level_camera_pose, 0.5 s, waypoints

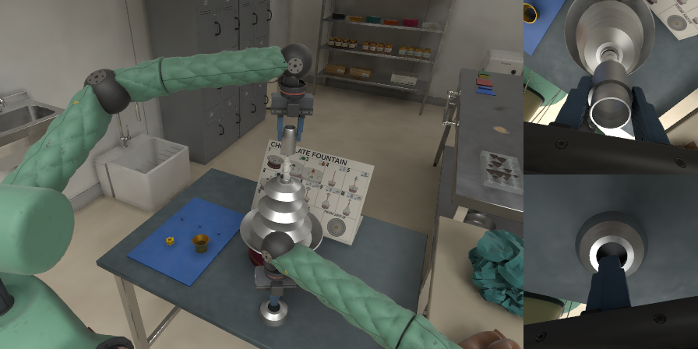R 59 832 636, 0 100 2, 100 0 5, 0. L 91 428 879, 0 100 0, 100 0 1, 42. Base. Camera 885, 2 54 84, 100 -3 0
R515708409500600502600500505000 L523607470500600500600500501042 B500500500

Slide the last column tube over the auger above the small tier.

L522618469500600500600500501032
